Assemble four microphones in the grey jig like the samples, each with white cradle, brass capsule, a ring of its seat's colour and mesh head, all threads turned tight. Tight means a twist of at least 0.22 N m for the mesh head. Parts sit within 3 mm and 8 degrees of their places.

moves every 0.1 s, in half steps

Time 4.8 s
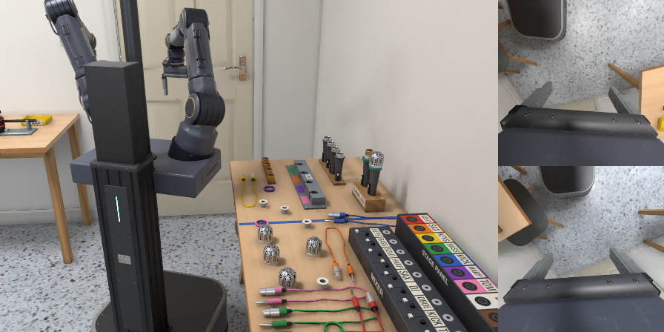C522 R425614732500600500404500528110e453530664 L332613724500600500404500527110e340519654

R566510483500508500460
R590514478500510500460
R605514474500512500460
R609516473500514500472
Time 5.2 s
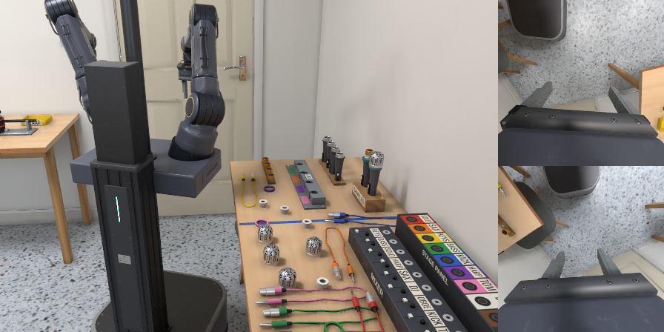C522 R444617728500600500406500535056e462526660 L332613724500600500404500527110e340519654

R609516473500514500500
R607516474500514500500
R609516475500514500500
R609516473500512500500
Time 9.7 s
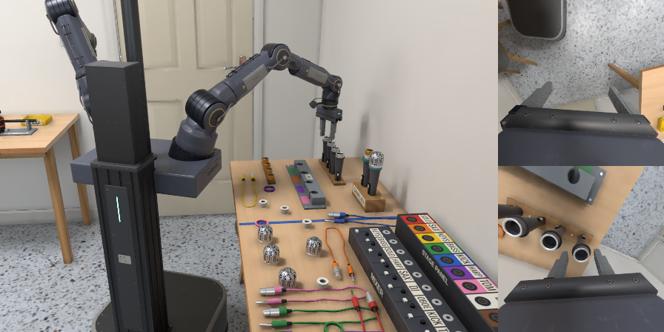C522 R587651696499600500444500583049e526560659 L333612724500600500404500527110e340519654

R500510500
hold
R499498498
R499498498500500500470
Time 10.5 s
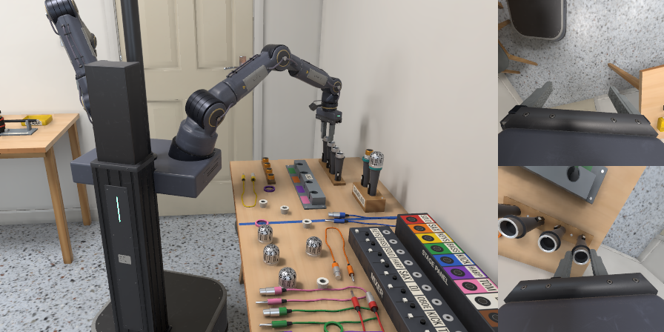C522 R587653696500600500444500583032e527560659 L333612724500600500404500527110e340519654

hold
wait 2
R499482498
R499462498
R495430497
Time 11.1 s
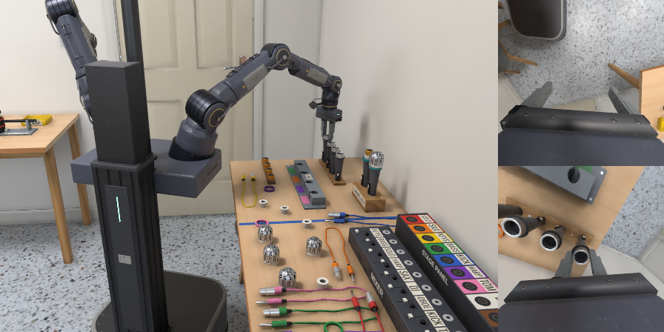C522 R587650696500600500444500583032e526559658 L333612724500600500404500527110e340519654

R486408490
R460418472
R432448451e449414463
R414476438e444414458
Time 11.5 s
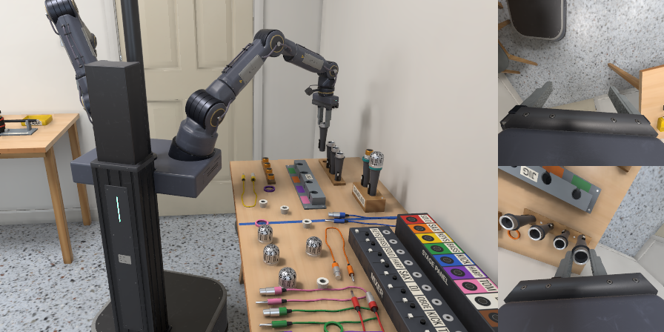C522 R579635691500600500444500583032e519544652 L333612724500600500404500527110e340519654

R405492434
R406504436
R416508441
R440514457
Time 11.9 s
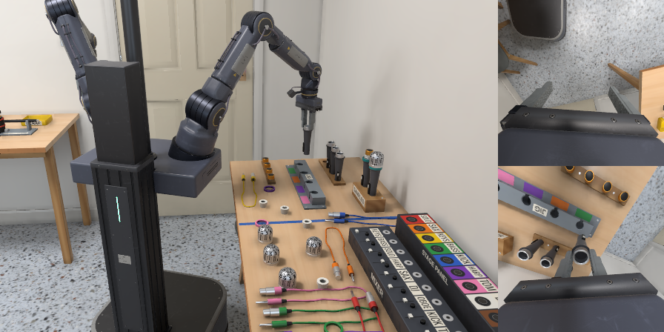C522 R561635678501600500444500583032e509530642 L332613724500600500404500527110e340518654

R465520473
R486516490
R495506497
hold
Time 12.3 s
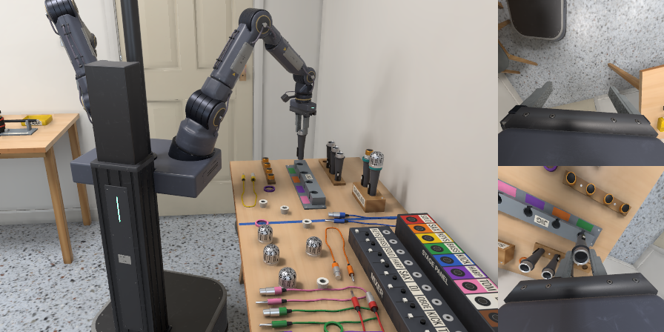C522 R556638675500600500444500583032e508529640 L333613724500600500404500527110e340518654

hold
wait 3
R499510496500502500500
R497524495500504500500
R497534495
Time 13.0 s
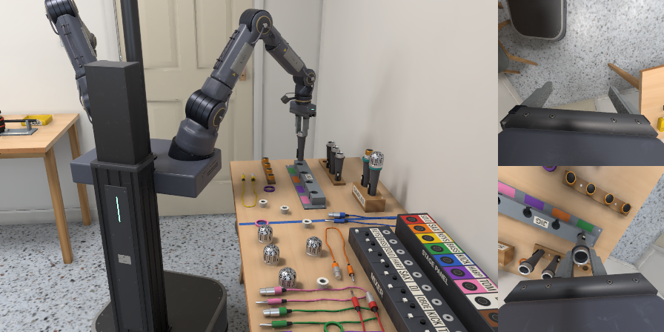C522 R556641674500600500445500584032e508530641 L333612724500600500404500527110e340518654

R499536498
R499536498
R500534498
R499526498
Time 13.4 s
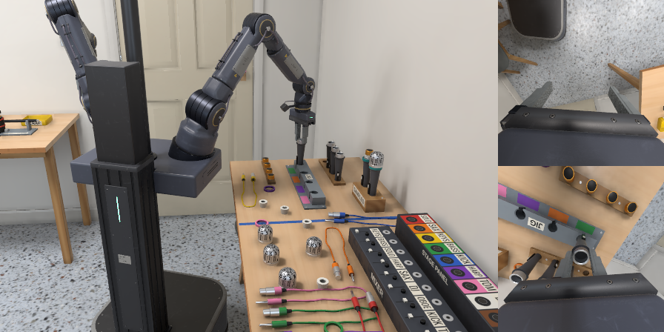C522 R556649674500600500446500584032e511533645 L333612724500600500404500527110e340518654

R499518498
R499508498
hold
hold
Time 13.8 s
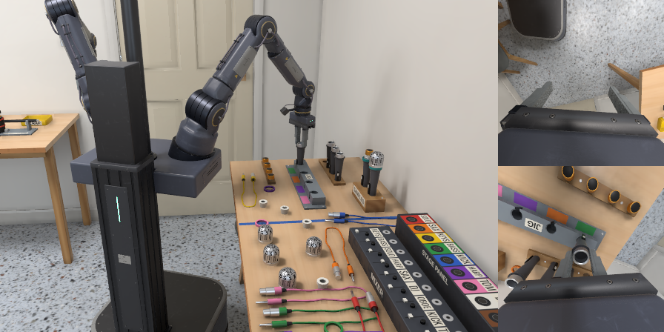C522 R556651674500600500446500584032e512534646 L332612724500600500404500527110e340518654

R500500500500500500518
hold
hold
hold
hold
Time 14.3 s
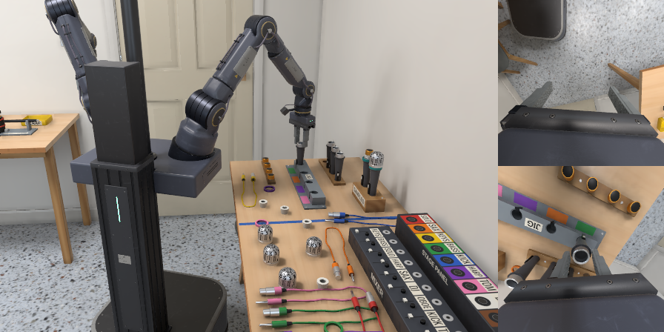C522 R556652674500600499446500584049e512535646 L333613724500600500404500527110e340518654

hold
hold
hold
hold
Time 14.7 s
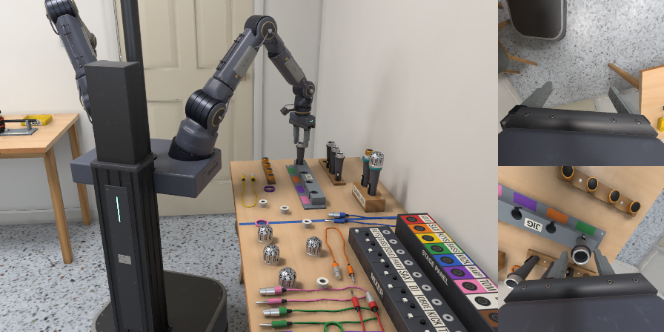C522 R556652674500600500446500584050e512535646 L333613724500600500404500527110e340518654

hold
R499486498502494500500
R500470498502488500500
R509446498500472500500
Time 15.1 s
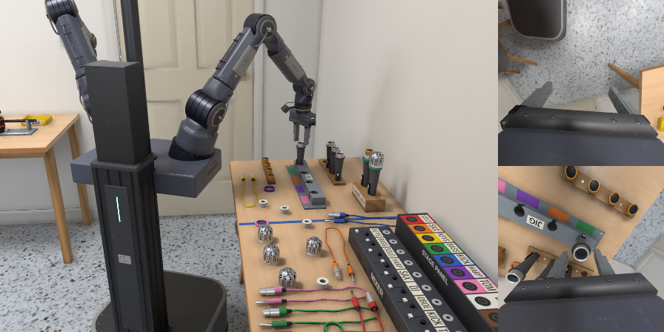C522 R556648674500600500441499580050e512533644 L333612724500600500404500527110e340518654

R522434503500454500500
R551444508500442500500
R577470512500438500500
R593492516500436500500
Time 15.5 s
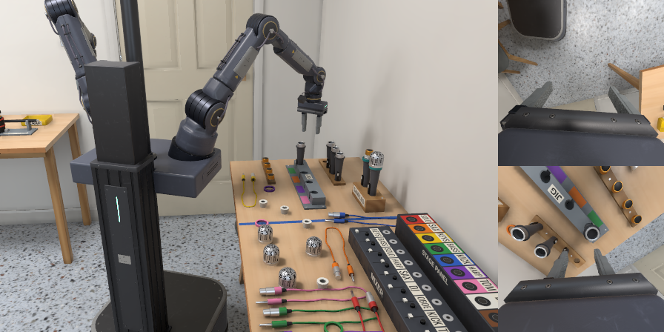C522 R568638677500600500413500549050e514533641 L332613724500600500404500527110e340518654

R597502517500436500500
R589508515500442498500
R581514513500446498500
R553518509500460498500
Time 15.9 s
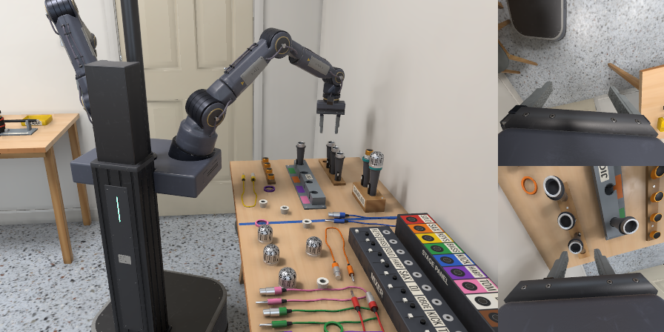C522 R586641680500600500401500510050e525546644 L333612724500600500404500527110e340518654

R526520504500476500500
R508512502
hold
R499498498502500499500
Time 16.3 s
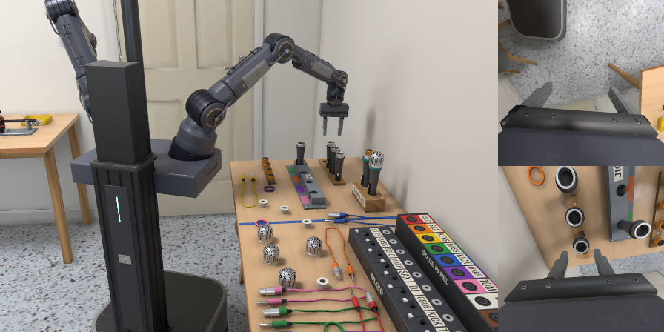C522 R589643681500600500400500504050e528550645 L333612724500600500404500527110e340518654

hold
hold
hold
R498508500
R499520498
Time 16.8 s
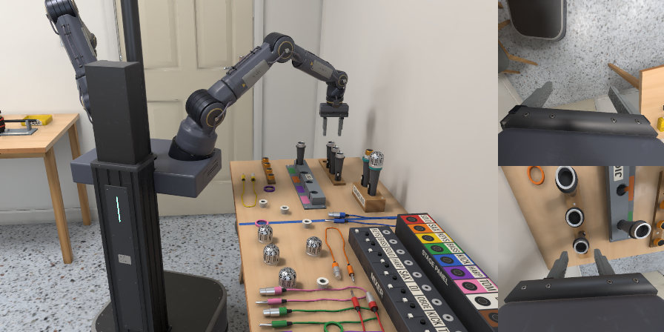C522 R588643681500600501400500503050e528550645 L333612724500600500404500527110e340518654

R499536496
R499542496
R499538498
R498526500
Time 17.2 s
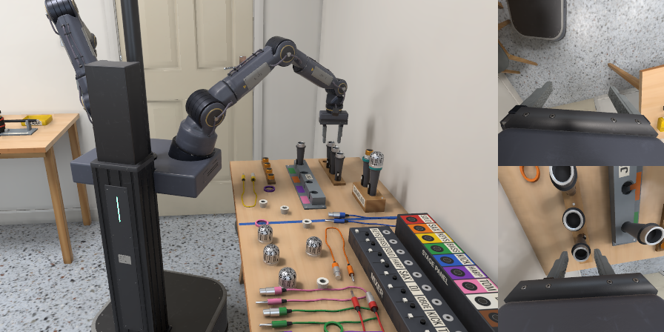C522 R588652680500600500400500503050e530553646 L333612724500600500404500527110e340518654

R498512500
hold
hold
R499498498498500500470
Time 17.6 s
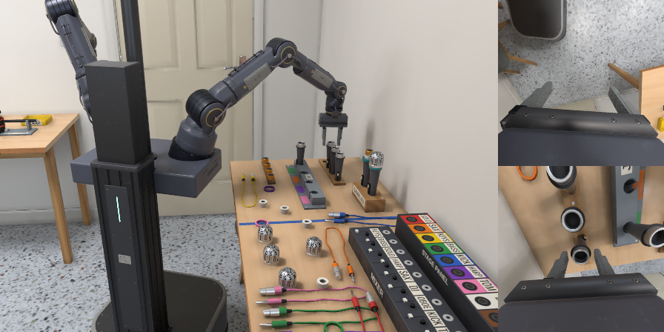C522 R588653680500600501400500503050e530554646 L333612724500600500404500527110e340518654

hold
R498498500500500500500
hold
hold
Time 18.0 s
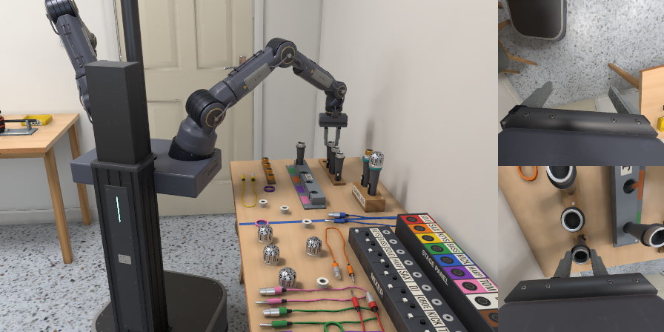C522 R588653680500600500400500503031e530554646 L333612724500600500404500527110e340518654

hold
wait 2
R499482498
R499462498500502500500
R500430500500510500500
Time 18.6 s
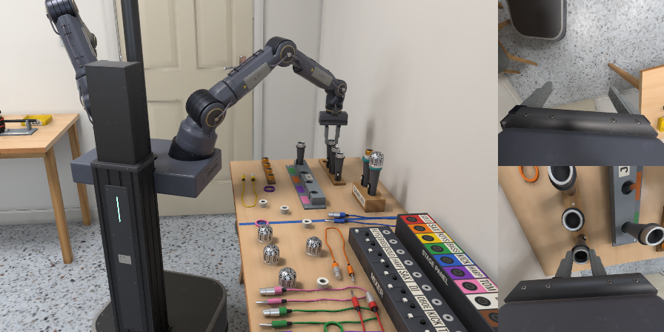C522 R588650680500600500400500504031e530552646 L333612724500600500404500527110e340518654

R500406500500522500500
R499390498500528500500
R492390492500530500500
R473404475500532500500
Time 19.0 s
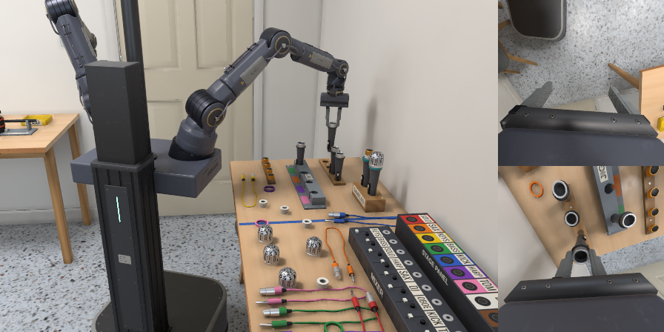C522 R588630680500600500402500522031e524544643 L333612724500600500404500527110e340518654

R453430456500532500500
R436476441500530500500
R428518433500530500500
R424542430500530500500
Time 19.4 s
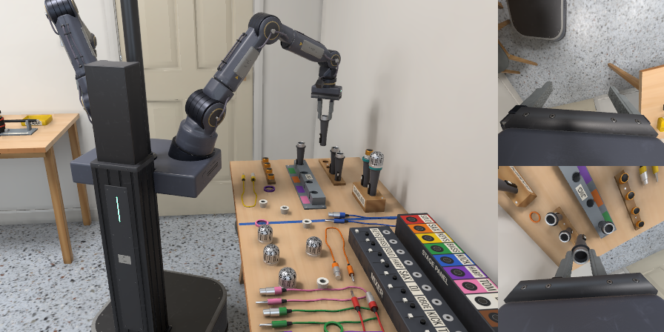C522 R576623669500600500410500543031e514531634 L332612723500600500404500527110e340518654

R424548430500530500500
R427548435500530502500
R435550439500528502500
R455542456500520500500
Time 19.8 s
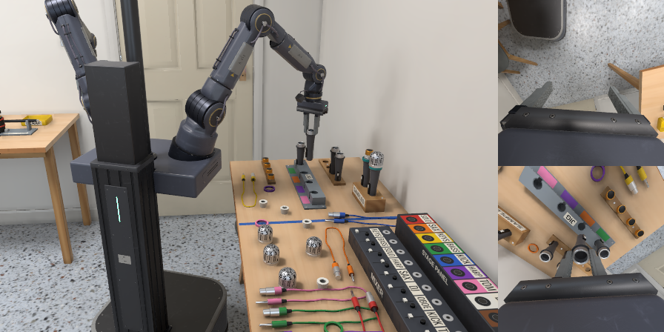C522 R561634656500600500421500562031e508526626 L333612724500600500404500527110e340518654

R473534475500512500500
R488518489500506500500
hold
hold
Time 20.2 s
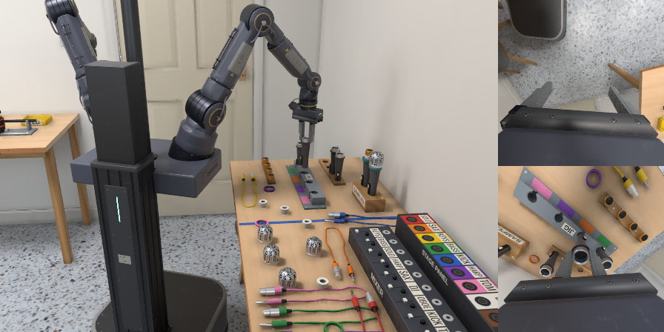C522 R558639652500600500425500566031e508525626 L333613724500600500404500527110e340518654

hold
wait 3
R499510498500502500500
R499524498500504500500
R499534498
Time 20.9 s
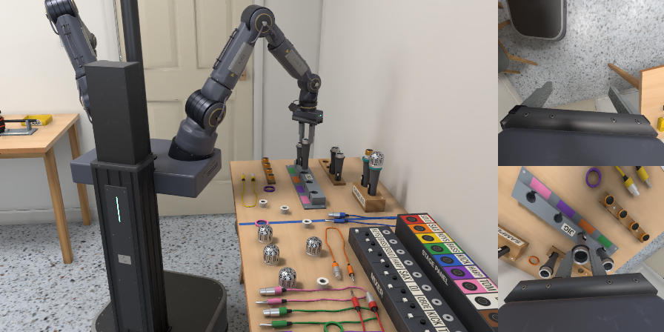C522 R558641652500600500426500567031e510526627 L333613724500600500404500527110e340518654

R498536500
R498536500
R499534498
R500526498
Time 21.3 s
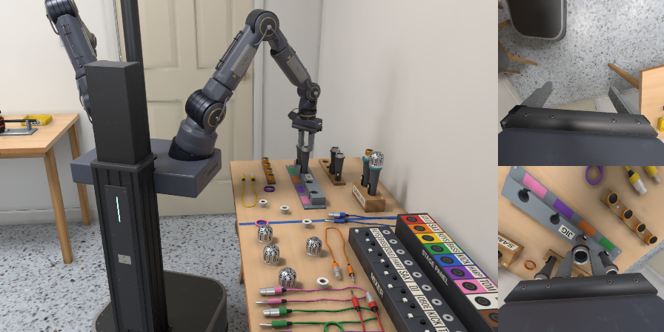C522 R558649652500600500426500567031e513530631 L333612724500600500404500527110e340518654

R500518498
R500510498
hold
R498500500
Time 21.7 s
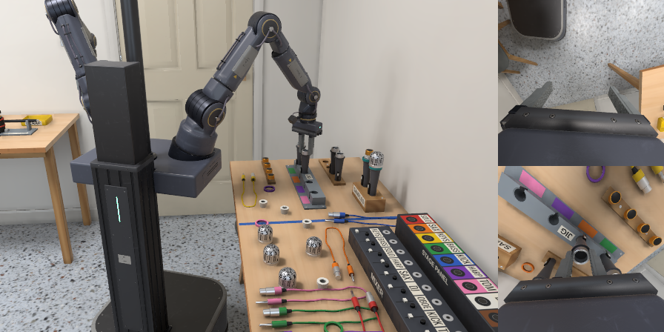C522 R558652652500600500426500567031e515531632 L332612724500600500404500527110e340518654

hold
R498500500500500500518
hold
hold
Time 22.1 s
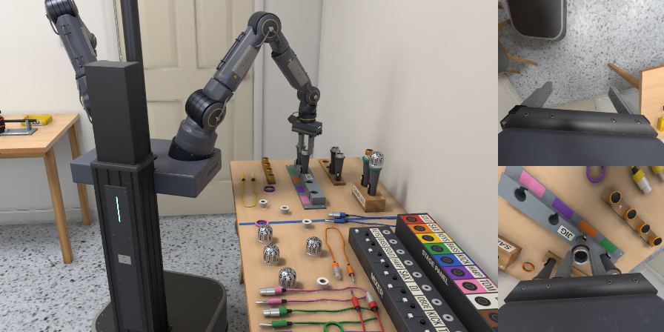C522 R558652652500600500426500567031e515531632 L333613724500600500404500527110e340518654

hold
hold
hold
hold
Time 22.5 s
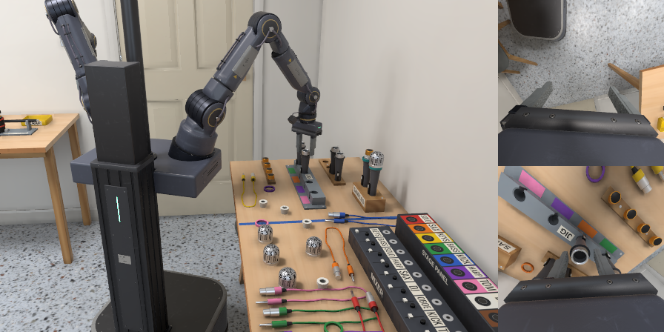C522 R558652652500600500426500567049e515531632 L333613724500600500404500527110e340518654

hold
R500482498500510500500
R508464502500526500500
R532446512500554500500
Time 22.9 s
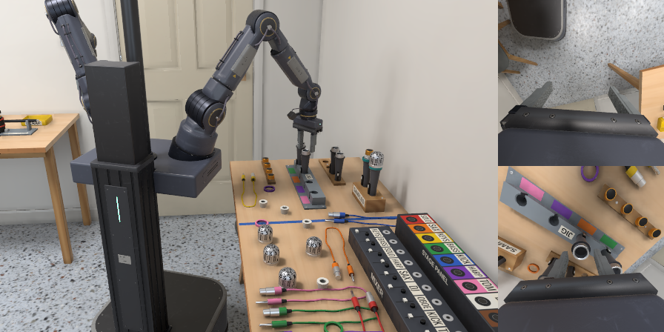C522 R559647653500600500436500577049e513530631 L333612724500600500404500527110e340518654

R560440523500578500500
R583454530500592500500
R597472534500596500500
R604490538500598500500
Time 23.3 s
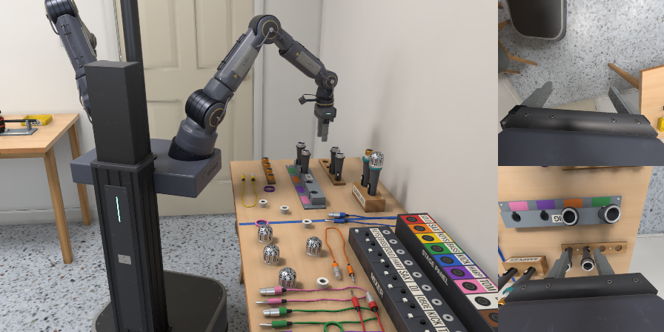C522 R577639660500600500497500600049e515534638 L333613724500600500404500527110e340518654

R596502536500590500500
R566516524500566500500
R535522510500542498500
R512516501500520498500
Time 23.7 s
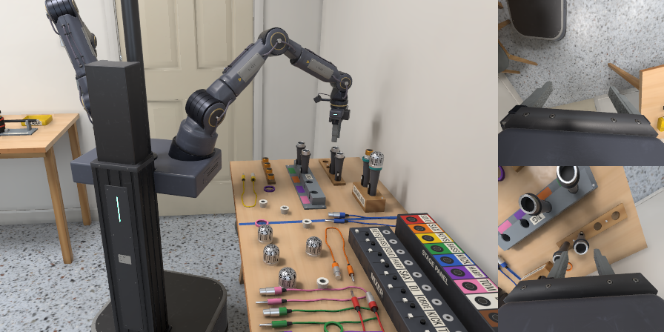C522 R589643664499600499539501592049e523545648 L333612724500600500404500527110e340518654

hold
hold
R498498500
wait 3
R499508498
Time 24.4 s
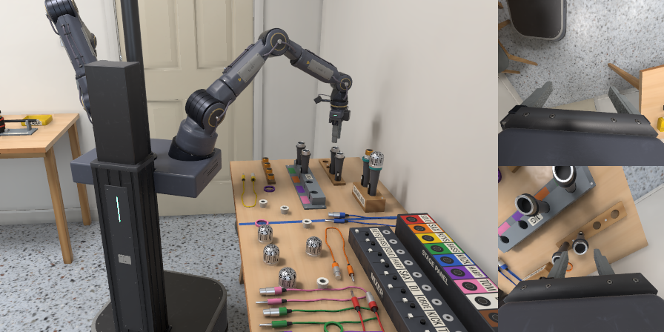C522 R590643665500600500539500592049e523546648 L333612724500600500404500527110e340518654

R499520498
R499536496
R499544496
R499540498
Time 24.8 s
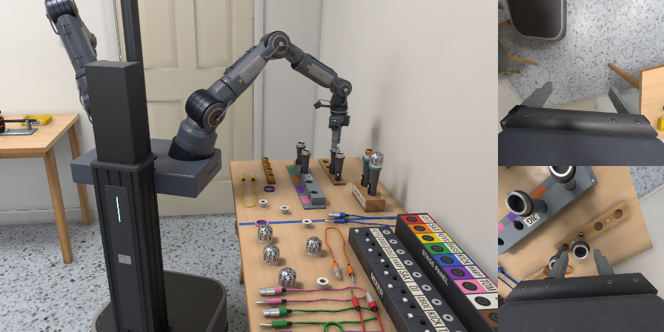C522 R590649664500600500539501592049e525549649 L333612724500600500404500527110e340518654

R499528498
R499512498
hold
hold
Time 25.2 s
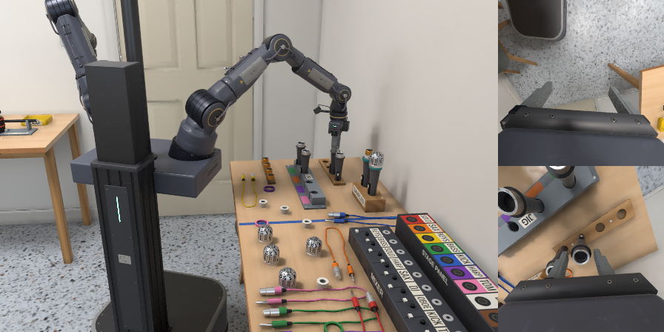C522 R590653664500600500539501592049e526551650 L333612724500600500404500527110e340518654

R498498500500500498470
hold
hold
hold
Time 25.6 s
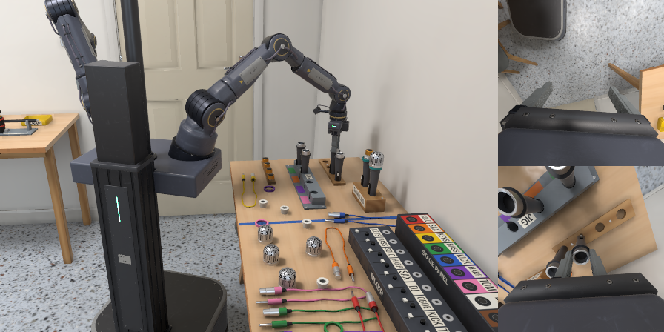C522 R590653664500600500539500592032e526551650 L333612724500600500404500527110e340518654

hold
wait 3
R500482498e495496505
R500464498
R500434500500492500500
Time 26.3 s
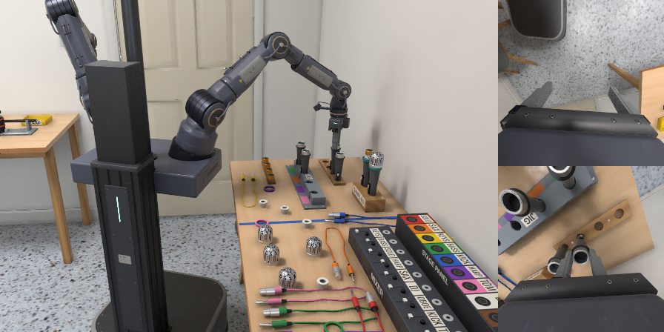C522 R590649664500600500539500592032e525549650 L333612724500600500404500527110e340518654

R497410497500484500500
R499394498500478500500
R497390497502476500500
R489394487500476500500
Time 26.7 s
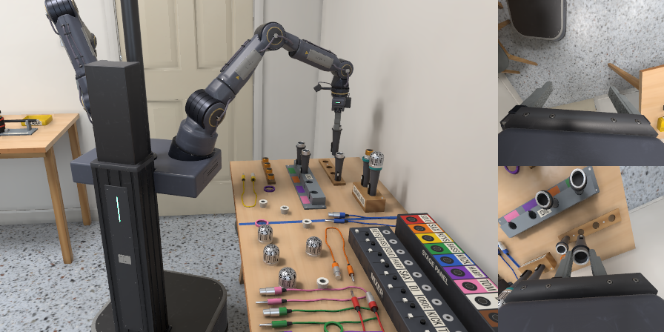C522 R589628664500600500524500597032e520541645 L333612724500600500404500527110e340518654

R477406474500478500500
R456442450500476500500
R440490432500476500500
R432526422500476500500
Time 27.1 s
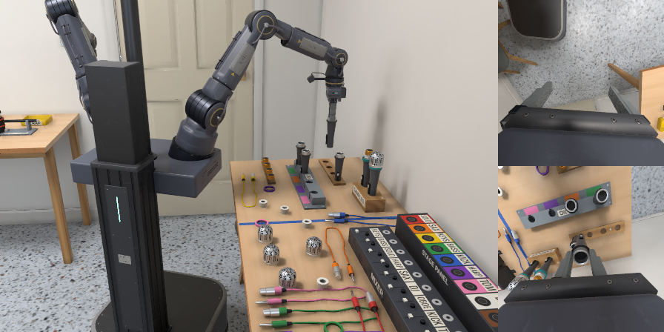C522 R580619653501600500507500600032e512530635 L333612724500600500404500527110e340518654

R434542424500476502500
R436550425500476502500
R437550427500476502500
R437552429500476500500
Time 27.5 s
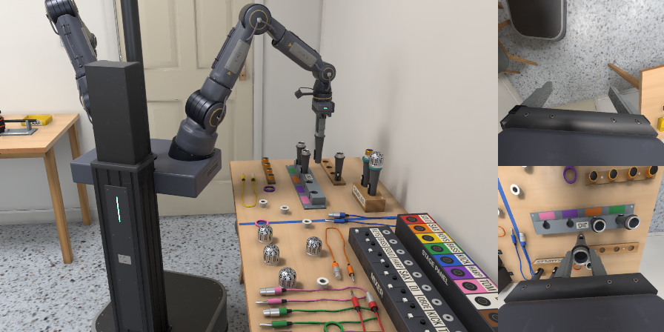C522 R567630638500600500489500599032e507524625 L333612724500600500404500527110e340518654

R444550435500480500500
R461542456500486500500
R477532474500490500500
R492518490
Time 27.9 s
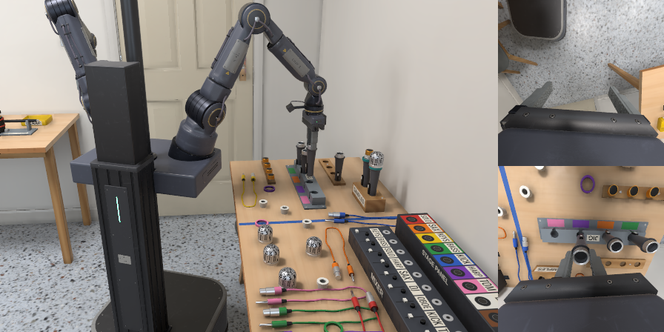C522 R560639630500600500479500598032e506523621 L333612724500600500404500527110e340518654

hold
hold
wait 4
R497510497
R497524497500502500500
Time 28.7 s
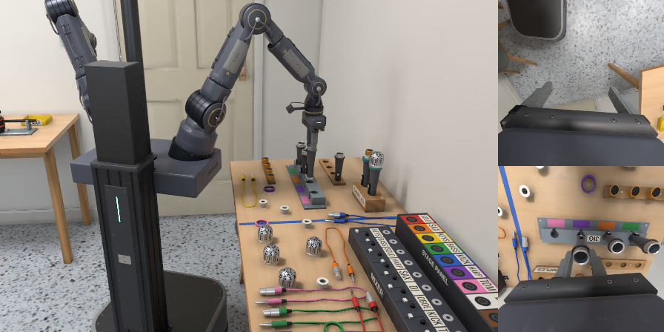C522 R560640630500600500479500598032e507524622 L333612724500600500404500527110e340518654

R497534497
R499536498
R498536500
R498534500
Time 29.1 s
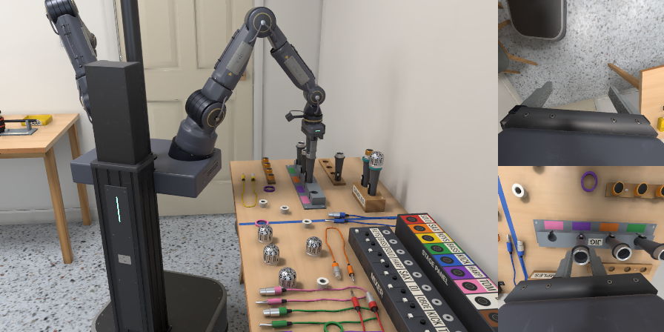C522 R560648630500600500480500598032e511527625 L333612724500600500404500527110e340518654

R499526498
R499520498
hold
hold
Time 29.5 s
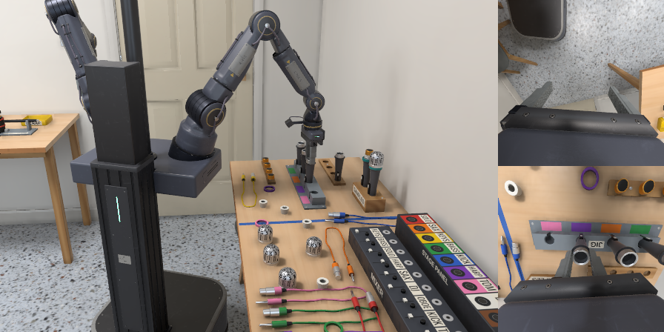C522 R560652630500600500480500598032e514530627 L333612724500600500404500527110e340518654

hold
R500500498500500500518
hold
hold
hold
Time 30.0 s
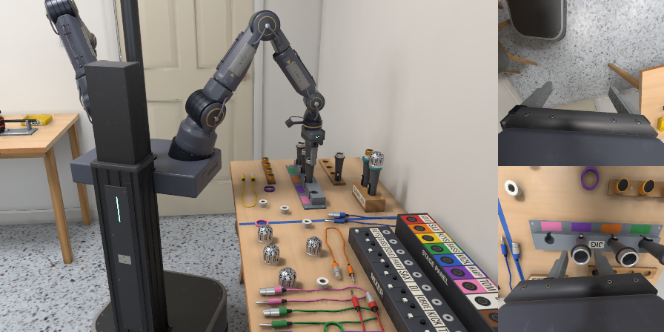C522 R560652630500600500480500598050e514530627 L333613724500600500404500527110e340518654

hold
hold
hold
R502484500500492500500
